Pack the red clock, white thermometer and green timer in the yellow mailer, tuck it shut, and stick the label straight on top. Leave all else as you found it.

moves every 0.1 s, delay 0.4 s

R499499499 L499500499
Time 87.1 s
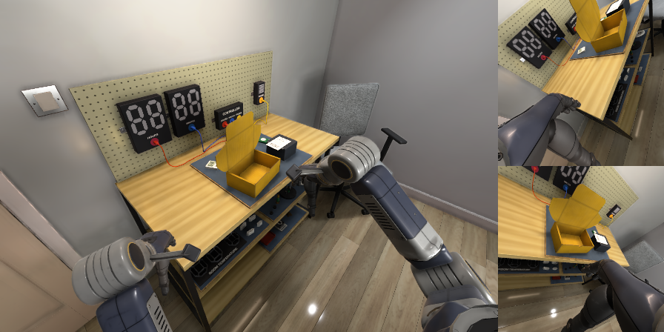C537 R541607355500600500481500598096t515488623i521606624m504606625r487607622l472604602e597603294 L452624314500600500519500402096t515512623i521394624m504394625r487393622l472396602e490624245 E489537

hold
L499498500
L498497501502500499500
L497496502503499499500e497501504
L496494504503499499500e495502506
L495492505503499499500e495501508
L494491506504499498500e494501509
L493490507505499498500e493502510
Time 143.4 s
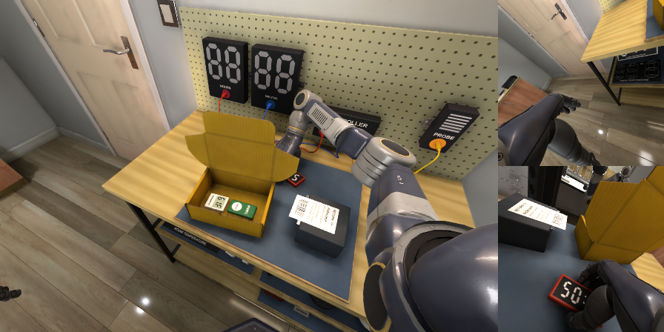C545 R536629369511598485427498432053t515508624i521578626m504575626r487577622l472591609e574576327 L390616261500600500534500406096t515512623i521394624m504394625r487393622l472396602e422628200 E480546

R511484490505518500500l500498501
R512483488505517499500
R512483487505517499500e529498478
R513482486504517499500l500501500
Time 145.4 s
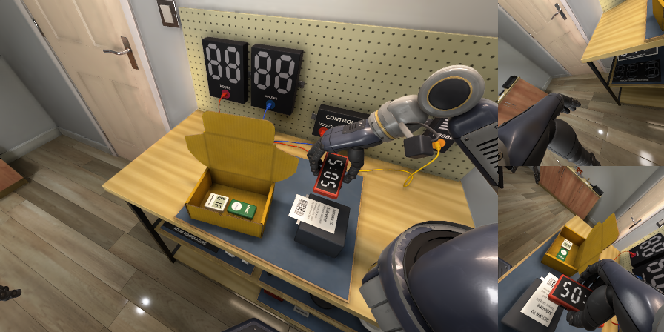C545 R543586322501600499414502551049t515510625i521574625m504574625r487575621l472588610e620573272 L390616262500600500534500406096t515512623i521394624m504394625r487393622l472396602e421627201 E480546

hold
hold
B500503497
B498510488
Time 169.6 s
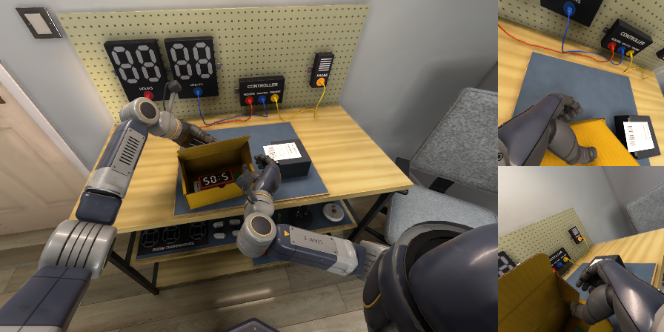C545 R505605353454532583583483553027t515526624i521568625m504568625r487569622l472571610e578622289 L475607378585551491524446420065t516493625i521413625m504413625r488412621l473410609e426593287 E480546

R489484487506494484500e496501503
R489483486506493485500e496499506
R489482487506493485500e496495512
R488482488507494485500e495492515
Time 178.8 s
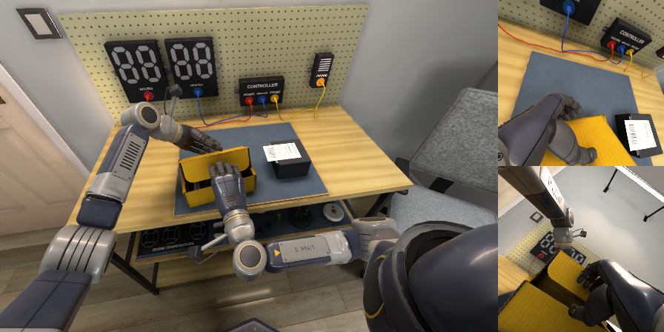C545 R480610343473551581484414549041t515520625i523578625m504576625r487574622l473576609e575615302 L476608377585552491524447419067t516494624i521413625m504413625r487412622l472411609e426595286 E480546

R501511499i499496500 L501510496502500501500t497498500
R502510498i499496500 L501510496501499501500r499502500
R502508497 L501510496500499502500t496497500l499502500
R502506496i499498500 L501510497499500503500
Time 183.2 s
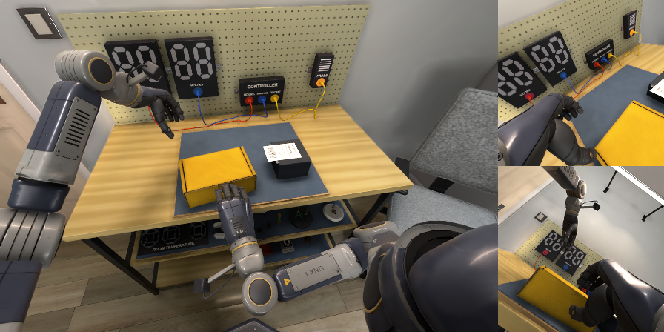C545 R484616329473553581483415550039t515520625i521574625m504574625r487574622l472576609e577616299 L448585373528596500493502400066t515494624i521413625m504413625r488413621l473410609e411580285 E480546

B498505477
B497507464
B497509453
B496511444
B495513437
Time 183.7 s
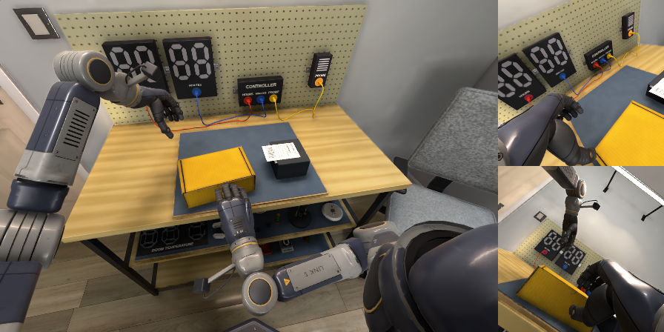C545 R484616329473553581483415550039t515520625i521574625m504574625r487574622l472576609e578616298 L448585373528596500493502400066t515494624i521413625m504413625r488413621l473410609e412580286 E480546

B495514431
B495515427
B495516424
B495516424
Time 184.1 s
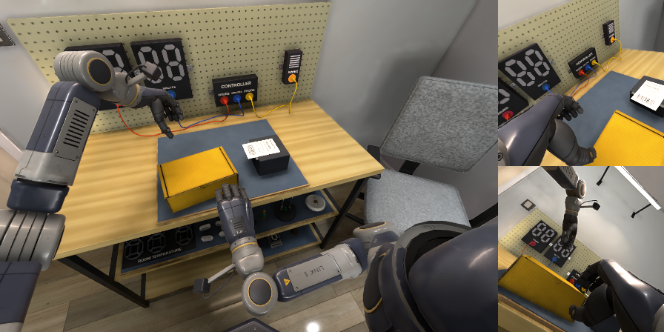C545 R484616329473553581483415550039t515520625i521574625m504574625r487574622l472576609e577616299 L449585373528596500493502400066t515494624i521413625m504413625r488413621l473410609e411580285 E480546

B495515426
B495513431
B496512437
B496511445
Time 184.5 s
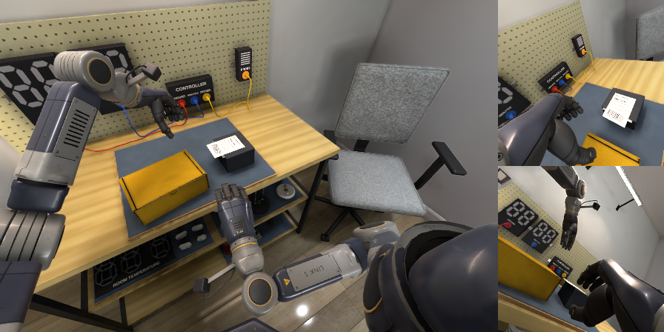C545 R484616329473553581483415550039t515520625i521574625m504574625r487574622l472576609e577616299 L449585373528596500493502400066t515494624i521413625m504413625r488413621l473410609e411580285 E480546

B496509454
L499499498500500500500 B497507465
L500499498 B499505477
B499503489
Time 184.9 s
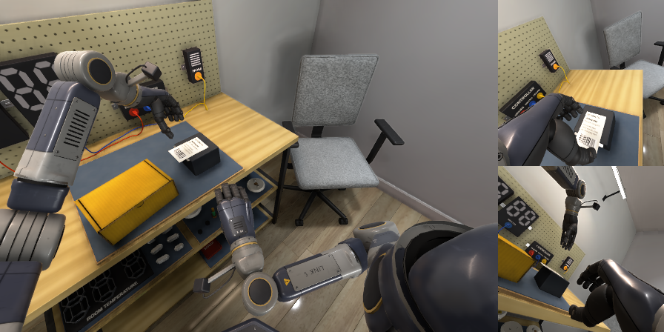C545 R484616329473553581483415550039t515520625i521574625m504574625r487574622l472576609e577616299 L448585373528596500493502400066t515494624i521413625m504413625r488413621l473410609e411580285 E480546

L500500500
hold
hold
hold
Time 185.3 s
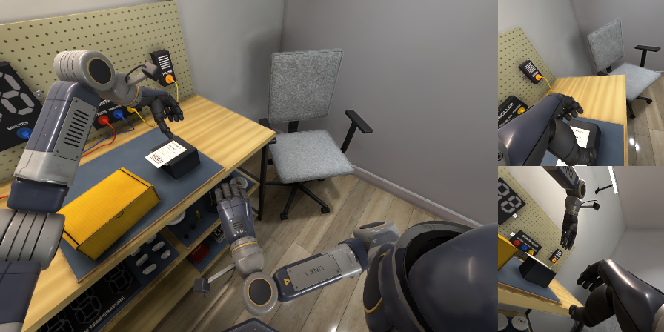C545 R484616329473553581483415550039t515520625i521574625m504574625r487574622l472576609e577616299 L448585373528596500493502400066t515494624i521413625m504413625r488413621l473410609e411580286 E480546

hold
E504499
E524497
E555493
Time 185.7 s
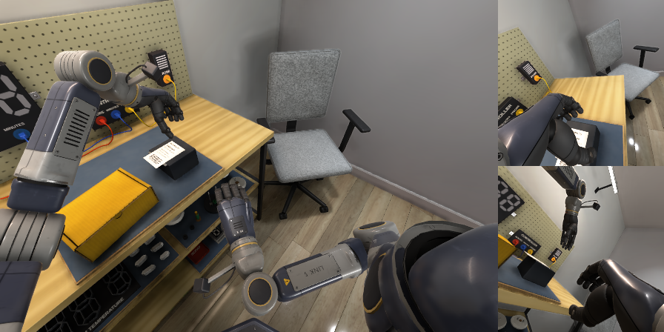C545 R484616329473553581483415550039t515520625i521574625m504574625r487574622l472576609e577616299 L449585373528596500493502400066t515494624i521413625m504413625r488413621l473410609e411580285 E480546

E587488
E608485
E610485
E593488
E560492
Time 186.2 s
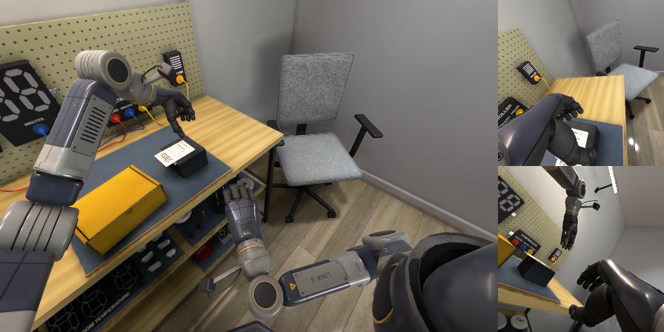C544 R498616330484553583490415552039t515520625i521574625m504574625r487574622l472576609e586616288 L468585379528596496480502402066t515494624i521413625m504413625r488413621l473410609e420580297 E488545

hold
hold
hold
hold
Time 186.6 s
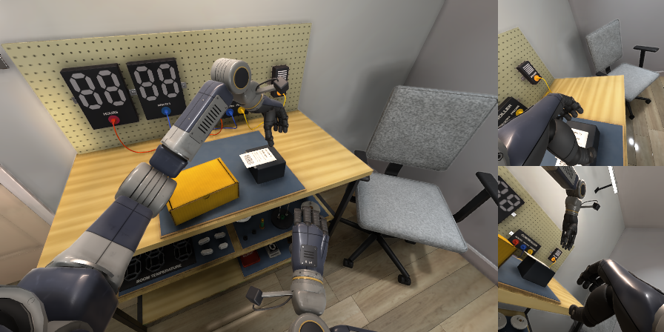C541 R544617320524553582515415551039t515520625i521574625m504574625r487574622l472576609e603618243 L540586377523596484438502422066t515494624i521413625m504413625r488413621l473410609e459582326 E515541

hold
hold
L492502504503505498500t500496500i500503500m500503500r500504500l500503500
L485505509505509496500t500487500i500512500m500512500r500512500l500512500
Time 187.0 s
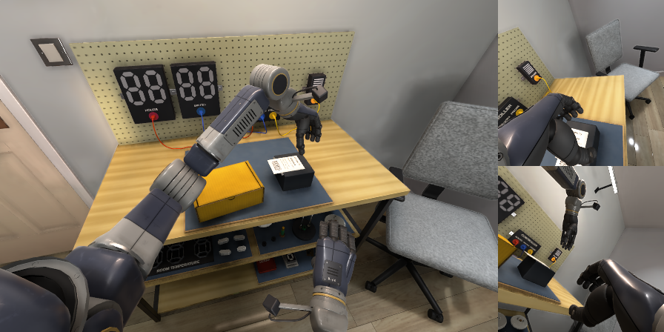C540 R548617318527553580517415550039t515520625i521574625m504574625r487574622l472576609e604618239 L546587375522596483435502424066t515494624i521413625m504413625r488413621l473410609e463582328 E517541

L480507512507511494500i500512500r500512500l500512500
L479508513508512493500t500489500i500512500m500512500r500512500l499511500
L479510512508512493500t500498500i500501500m500501500r500505500l499505500
L480510510508512493500t501489498i500506499m500503499r500504500l500504500
L480511508509512493500t500498500i500503500m500504500
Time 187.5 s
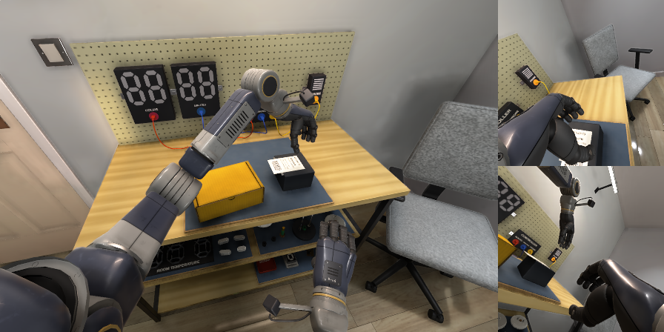C540 R548617318527553580517415550039t515520625i521574625m504574625r487574622l472576609e604618239 L540589380527596488425512435044t515483624i521424625m504423625r488424621l473422609e459586327 E517541

L479513506510511494500t500497500m500504500
L479514504511510494500t500493499i500505499
L480514502512509493500t500500501i500501500m500501500
L480515501512509493500t500493499i500504499m500502500
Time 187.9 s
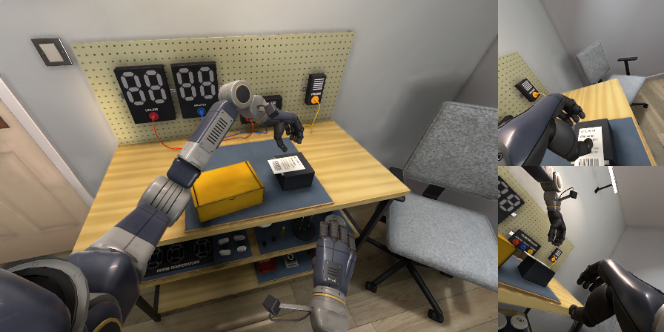C540 R548617318527553580517415550039t515520625i521574625m504574625r487574622l472576609e604618239 L532593384534594493418526450032t515475623i521429625m504427625r488429621l473426609e452593324 E517541

L481517499512508494500t500504501i500498501m500501500
L485517499511507495500
L491515498509505497500
L496509498505503498500
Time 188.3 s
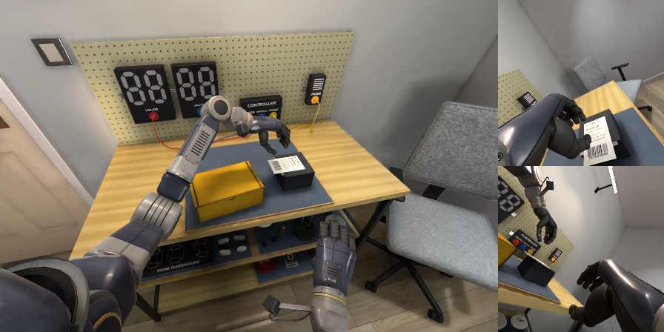C540 R548617318527553580517415550039t515520625i521574625m504574625r487574622l472576609e604618239 L524600386543590504415542468028t515473624i521432625m504430625r488429621l473427609e448602319 E517541

hold
hold
L500499499
L500500499
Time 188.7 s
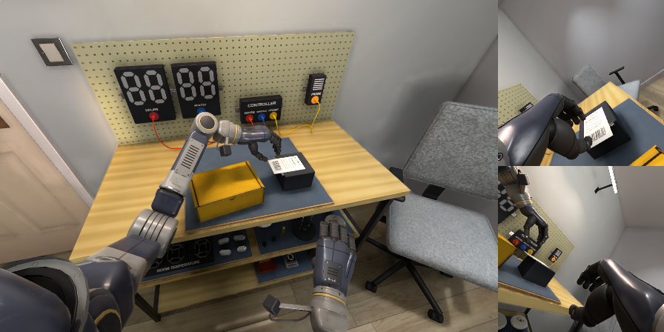C540 R548617318527553580517415550039t515520625i521574625m504574625r487574622l472576609e604618239 L519606386549586512416550480031t515476624i521430626m504430625r488429621l473427609e446609314 E517541

L500508499499500501500
L500517499e498503497
L500520499
L500518500
L502514499
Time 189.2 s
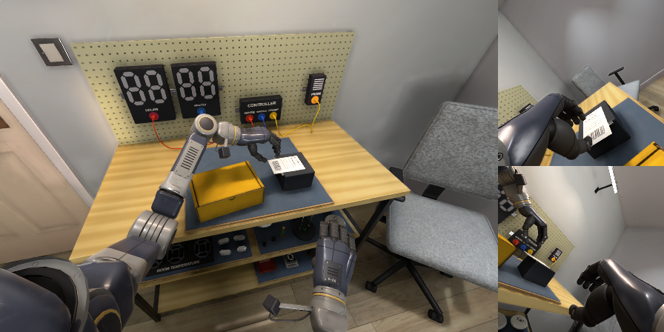C540 R548617318527553580517415550039t515520625i521574625m504574625r487574622l472576609e604618239 L519609386548587511415550480031t515476624i521430626m504430625r488429621l473427609e446609314 E517541

L504510499t500496500i500505500m500504500r500504500l500504500
L506505500t500495500i500506500l500505500
L507501501t500495500i500506500m500504500r500504500l500505500
L505499501t500495500i500506500m500504500r500504500l500505500
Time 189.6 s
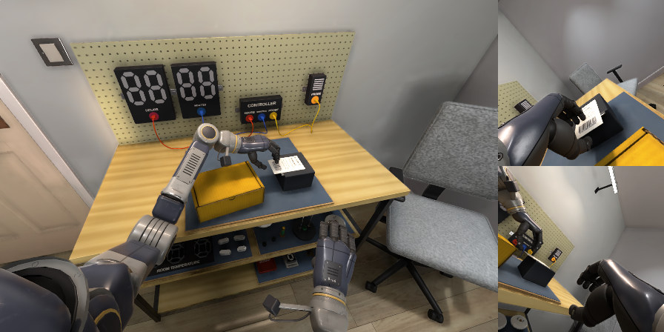C540 R548618318527553580517415550039t515520625i521574625m504574625r487574622l472576609e604618239 L520616386548587511416550480031t515476624i521430626m504430625r488429621l473427609e446611312 E517541

Lt500496500i500506500m500504500r500504500l500505500
Lt500496500i500506500m500504500r500504500l500505500
Lt500496500i500506500m500504500r500504500l500505500
L500498499t500496500i500507499m500504500r500504500l500505500
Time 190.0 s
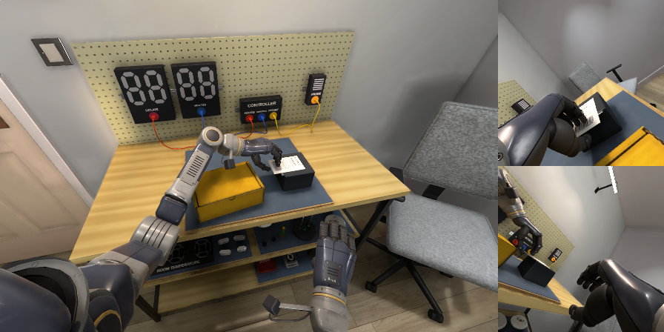C540 R548618318527553580517415550039t515520625i521574625m504574625r487574622l472576609e604618239 L522617387548587511415549480020t515471624i521437626m504435625r488434621l473432609e447611312 E517541

L500497499t500495499i500502499m500504500r500504500l500505500
L500497499t500498499i500500499m500505500r500504500l500505500
L500497499m500505500r500504500l500505500
Lt500497499i500502500m500500499r500507500l500505500
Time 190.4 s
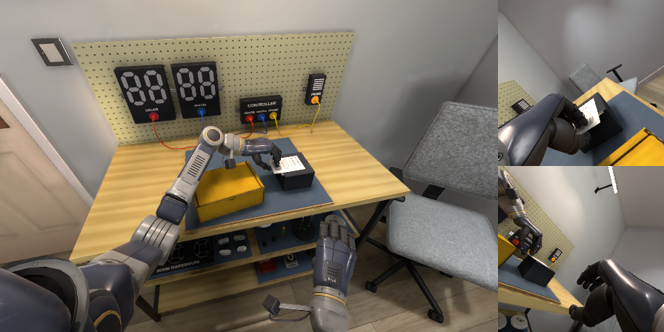C540 R548618318527553580517415550039t515520625i521574625m504574625r487574622l472576609e604618239 L522617387548587511416550480012t515468625i521443626m504440625r488439621l473439609e447611313 E517541

Lt500492498i500505499m500500499
Lt500491498m500500499
Lt500491498m500501500
Lt500494499
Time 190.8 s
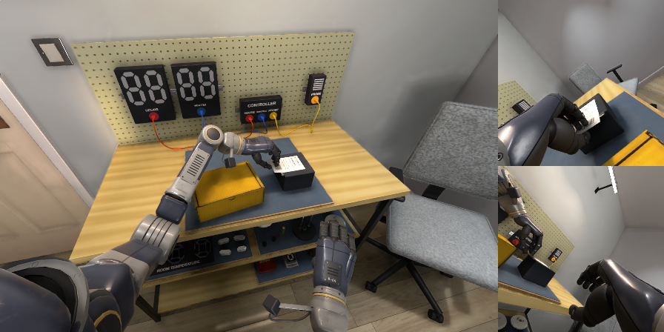C540 R548618318527553580517415550039t515520625i521574625m504574625r487574622l472576609e604618239 L522616387548587511415550480008t515467624i521444625m504443625r488446622l473446609e447611313 E517541

Li499504499r500502499
Lt501493498i499505498m500502499
Lt501492497i499505498m500503499r500502499l500501500
Lt501490497i500506498
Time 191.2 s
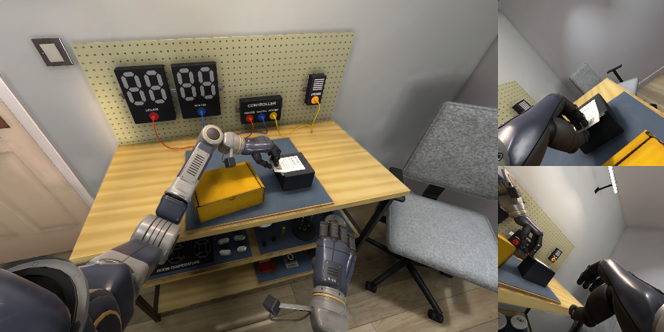C540 R548618318527553580517415550039t515520625i521574625m504574625r487574622l472576609e604618239 L522616387548587511416550480005t515464624i521445625m504443625r488447622l473447609e447611313 E517541

Lt501489496
hold
L501499499t501489497
L503494500i499506498
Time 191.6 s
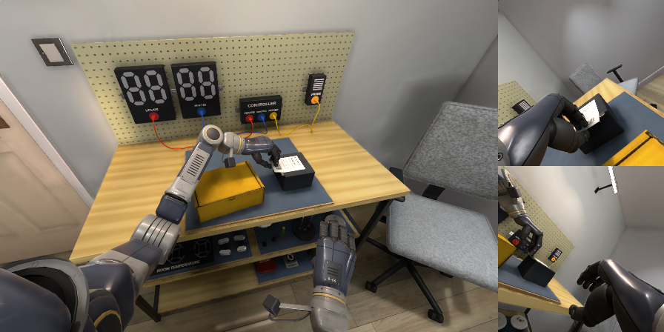C540 R548618319527553580517415550039t515520625i521574625m504574625r487574622l472576609e604618239 L522616387549587511416550480005t515464624i521446625m504443625r487448621l473447609e447611313 E517541

L506488500
L509484501
L511481501t501494498i499507498m500501500r501503499
L512477502l500501500
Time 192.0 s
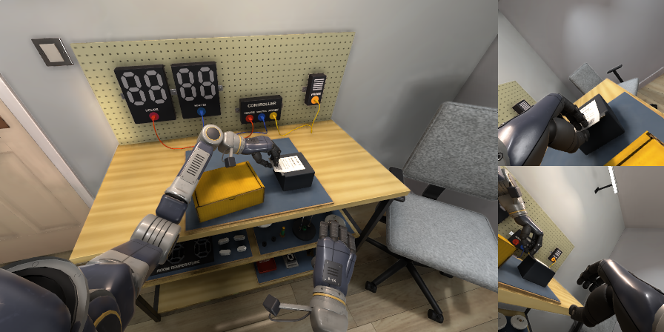C540 R548618319527553580517415550039t515520625i521574625m504574625r487574622l472576609e604618239 L523615387549587511416550480001t516462624i521446625m504445624r487448621l473448609e447610313 E517541

L514475502i500507498m500502500r500500501
L516474503i500507497r500499500
L517473503t500494498i500508497
L516469503i499507497m500502499l499501500
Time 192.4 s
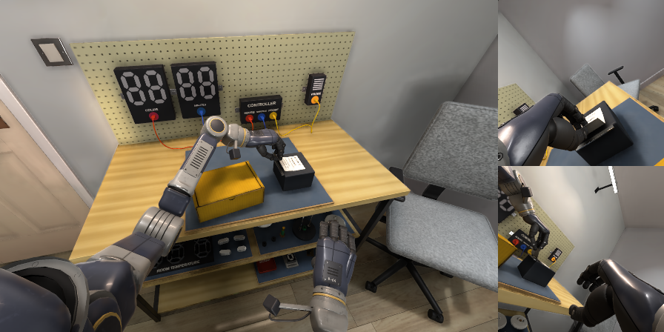C540 R548618318527553580517415550039t515520625i521574625m504574625r487574622l472576609e604618239 L527607388548587511415549480000t516458623i520447625m504445624r488450621l473448609e449606317 E517541

L513467502
L507472500500499500500e503482509
L498480498500497501500
L483490495500496501500
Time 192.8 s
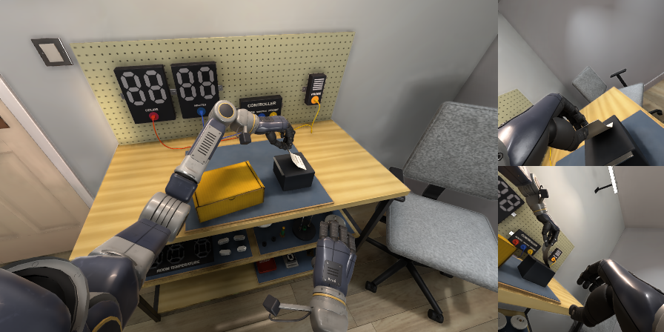C540 R548618318527553580517415550039t515520625i521574625m504574625r487574622l472576609e604618239 L535593390548587511415549480000t515459623i521448625m504446625r488449621l472449609e454598322 E517541

L470497490500495501500
L459502486500494501500
L454503483500494501500
L452503481500495500500
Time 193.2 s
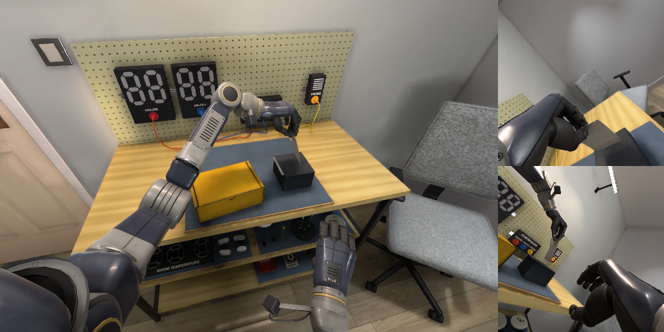C540 R548617318527553580517415550039t515520625i521574625m504574625r487574622l472576609e604618239 L531586389546588513416548476000t515459623i520448625m504446625r488449621l472449609e452594324 E517541

L453502479500497499500e472519480
L453502478500498499500
L453502478
L455502479500500499500m501503498r500499500
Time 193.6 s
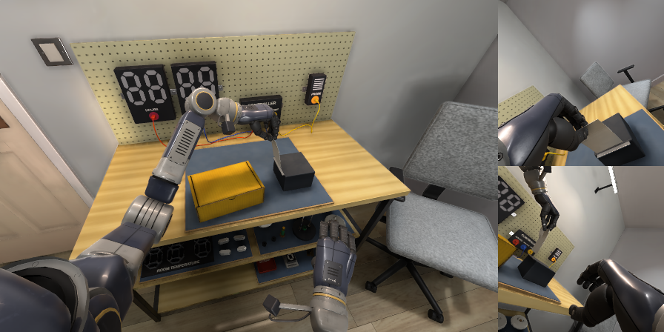C540 R548617318527553581517415550039t515520625i521574625m504574625r487574622l472576609e604618239 L512587382545588517418548469000t515459623i520448625m504446625r488449621l472449609e441603317 E517541

L459502481
L468501484
L477500489
L489500494
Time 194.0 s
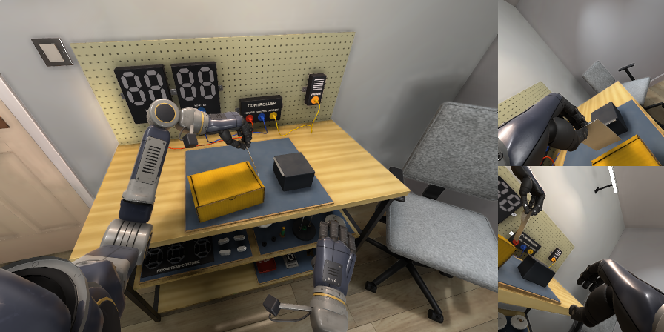C540 R548618318527553580517415550039t515520625i521574625m504574625r487574622l472576609e604618239 L492588373546587519419550468000t515459623i520448625m504446624r488449621l472449609e431611308 E517541

hold
hold
L500499499
hold
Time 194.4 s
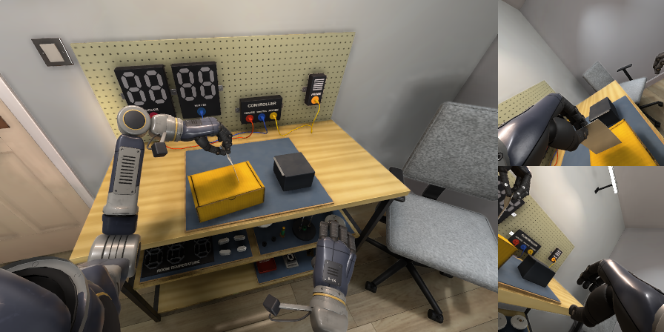C540 R548618319527553580517415550039t515520625i521574625m504574625r487574622l472576609e604618239 L483589370546587518419550468000t515459623i520448625m504446624r488448621l472449609e427613304 E517541

L499503498499497499500
L498510498498494498500t501494499r500499500
L497515498497494499500
L497515498
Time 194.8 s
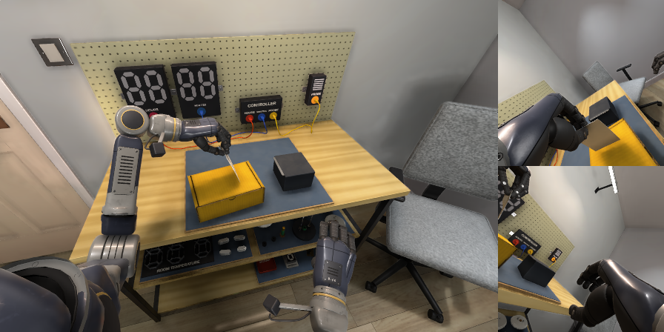C540 R548618319527553580517415550039t515520625i521574625m504574625r487574622l472576609e604618239 L483589369546587518419549468000t515459623i520448625m504446624r488448621l472449609e427613304 E517541

L496515497500499500500t501490497i500506498m500501500
L494514496m500501500r500499500
L493512496m500502500l500501500
L492510496i500506498m500503499
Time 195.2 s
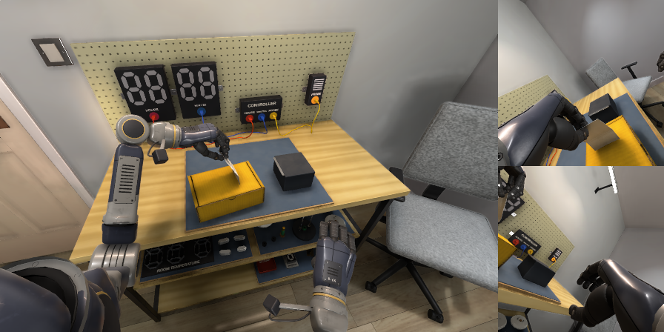C540 R548618319527553580517415550039t515520625i521574625m504574625r487574622l472576609e604618239 L482594369546587518422549461000t515460624i520449625m505447624r488447621l472449609e428617299 E517541

L492510496i500507498
L493510495
L494510496e497505492
L494510496
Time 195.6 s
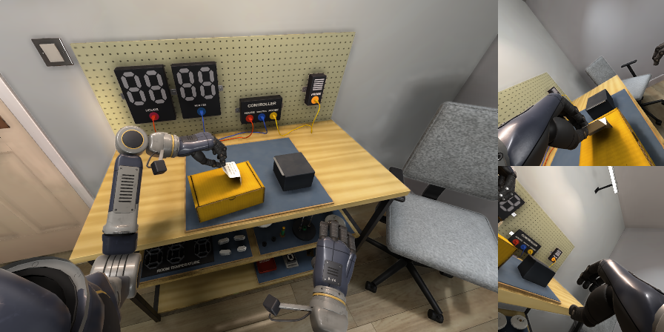C540 R548618319527553580517415550039t515520625i521574625m504574625r487574622l472576609e604618239 L479600368546587519423550461000t515459624i521449625m504446625r488447621l472450609e429621295 E517541

L494510496t501489496r500499500
L494510496
L494510497
L494510497
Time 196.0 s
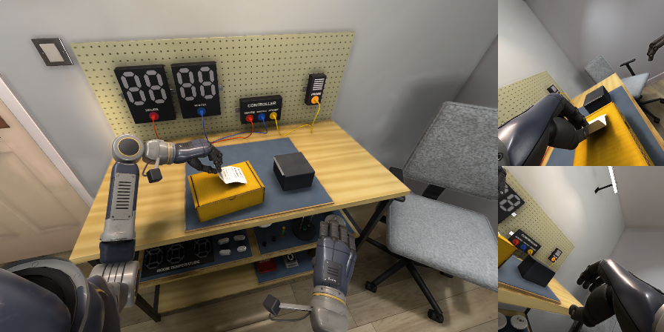C540 R548617319527553580517415550039t515520625i521574625m504574625r487574622l472576609e604618239 L476605366546587519423550461000t515460624i521449626m504447624r488447621l472450609e428623291 E517541

L494509497r500499500
L495509497
L496507497
hold
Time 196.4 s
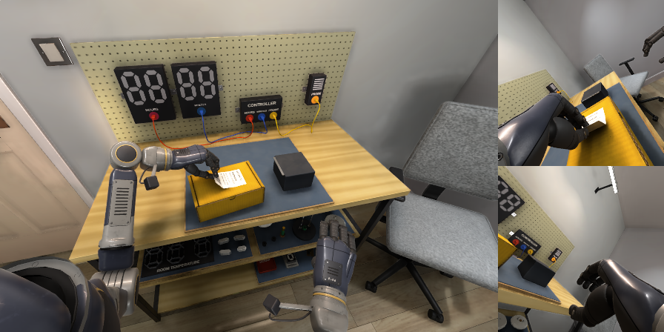C540 R548617319527553580517415550039t515520625i521574625m504574625r487574622l472576609e604618239 L473610365546587519423550461000t515460624i521449626m504447624r488446621l472450609e429625288 E517541

hold
hold
L503499500497500507500t501495499i499503499m500501500
L505499502494500513500t499500500i500501500m500501500
